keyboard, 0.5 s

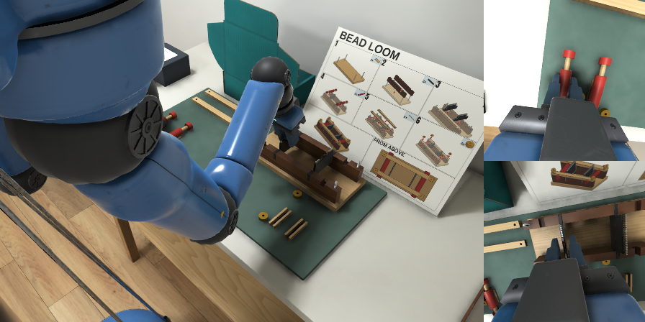R 108 648 753, 24 94 24, 72 -1 -70, 22. L -244 703 891, 25 93 25, 71 0 -70, 20. Base. Camera 734, -1 69 72, 100 1 0

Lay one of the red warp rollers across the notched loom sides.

R> d5 r40 s40 e2 z10 L> d45 r36 s14 x20
